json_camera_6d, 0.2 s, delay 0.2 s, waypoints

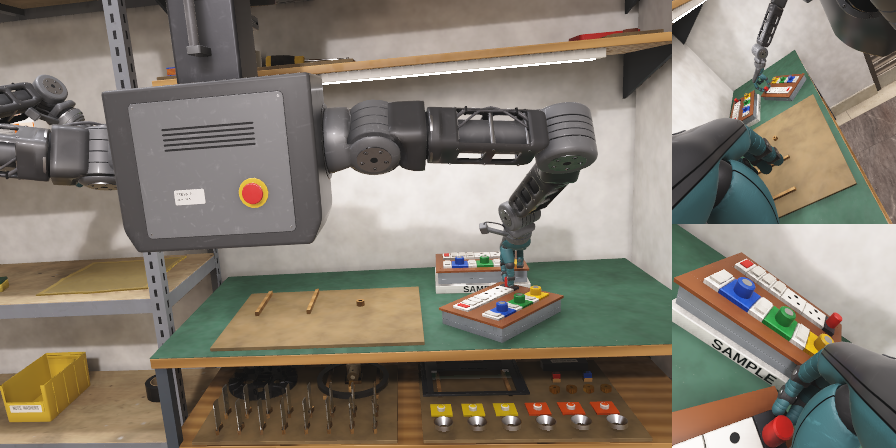R 447 142 1421, 8 98 19, 20 -20 96, 30, tips 15 24 124, 24 69 125, 6 70 125, -10 40 66. L -527 -101 1263, 8 97 23, -99 9 -5, 96, tips 15 12 123, 21 -106 124, 4 -106 125, -13 -107 122. Base. Camera 538, -8 -97 -21
{"right": {"position": [0.447, 0.142, 1.421], "rotation": [-0.977, 0.037, 0.209, 0.198, -0.201, 0.959], "gripper": 0.030, "thumb": [0.015, 0.024, 0.124], "index": [0.024, 0.069, 0.125], "middle": [0.006, 0.070, 0.125], "ring": [-0.010, 0.040, 0.066]}, "left": {"position": [-0.527, -0.101, 1.263], "rotation": [0.065, 0.223, -0.973, -0.995, 0.090, -0.046], "gripper": 0.096, "thumb": [0.015, 0.012, 0.123], "index": [0.021, -0.106, 0.124], "middle": [0.004, -0.106, 0.125], "ring": [-0.013, -0.107, 0.122]}, "base": [0.000, 0.000, 0.000]}

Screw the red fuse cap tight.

{"right": {"position": [0.448, 0.142, 1.421], "rotation": [-0.984, 0.114, -0.135, -0.153, -0.175, 0.973], "gripper": 0.030, "thumb": [0.015, 0.024, 0.124], "index": [0.024, 0.069, 0.125], "middle": [0.006, 0.071, 0.125], "ring": [-0.010, 0.040, 0.065]}, "left": {"position": [-0.526, -0.101, 1.264], "rotation": [0.065, 0.223, -0.973, -0.995, 0.089, -0.046], "gripper": 0.096, "thumb": [0.015, 0.012, 0.123], "index": [0.021, -0.106, 0.124], "middle": [0.004, -0.106, 0.125], "ring": [-0.013, -0.107, 0.122]}, "base": [0.000, 0.000, 0.000]}
